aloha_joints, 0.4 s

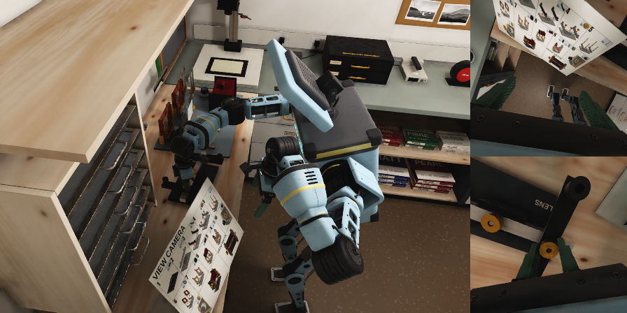R joints 100 3 -84 59 82 -91 -144, 566 -5 95, 0 -1 -100, -33 94 0, 31. L joints 144 68 -83 132 115 -104 67, 317 289 352, 26 0 -97, 0 -100 0, 110. Torso joints 477. Base. Camera 440 989 1175, -5 -73 -68, -100 4 3
[2.506, 1.194, -1.443, 2.305, 2.010, -1.823, 1.176, 1.00, 1.746, 0.052, -1.471, 1.021, 1.423, -1.596, -2.517, 0.28, 0.477, 0.000, 0.000, 0.000]

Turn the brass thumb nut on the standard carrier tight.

[2.507, 1.193, -1.443, 2.305, 2.010, -1.823, 1.177, 1.00, 1.744, 0.051, -1.468, 1.016, 1.421, -1.597, -2.488, 0.22, 0.478, 0.000, 0.000, 0.000]
